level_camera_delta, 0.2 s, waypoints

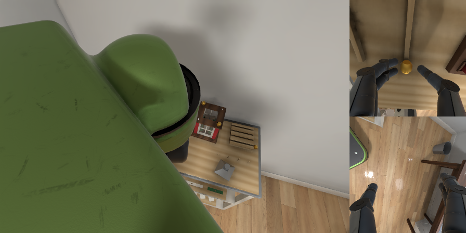R 405 887 -250, 43 90 2, 90 -43 3, 126, tips 0 -75 146, 12 74 147, -12 74 147. L 14 952 580, -3 99 -14, 96 -1 -28, 40, tips 0 29 145, 12 -28 147, -12 -28 147. Base. Head 68 55. Camera 998, 0 82 58, 100 0 0

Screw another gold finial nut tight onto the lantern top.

R500500500500500500500i500500500m500500500 L499503500500500500501t500500500i500500500m500500500 B500500500
